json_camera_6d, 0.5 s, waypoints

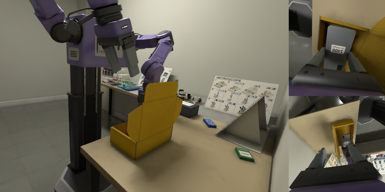R -56 -75 417, 21 83 52, -71 -24 66, 70. L 13 95 658, -9 96 25, 75 24 -61, 71. Base. Camera 1106, 9 -96 -25
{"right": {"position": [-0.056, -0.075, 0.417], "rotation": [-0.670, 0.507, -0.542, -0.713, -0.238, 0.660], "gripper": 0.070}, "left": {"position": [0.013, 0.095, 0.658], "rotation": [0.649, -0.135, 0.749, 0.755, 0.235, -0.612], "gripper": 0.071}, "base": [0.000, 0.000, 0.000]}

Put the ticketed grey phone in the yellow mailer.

{"right": {"position": [-0.056, -0.075, 0.417], "rotation": [-0.670, 0.507, -0.542, -0.713, -0.237, 0.659], "gripper": 0.070}, "left": {"position": [-0.008, 0.177, 0.654], "rotation": [0.687, -0.116, 0.717, 0.720, 0.234, -0.653], "gripper": 0.061}, "base": [0.000, 0.000, 0.000]}
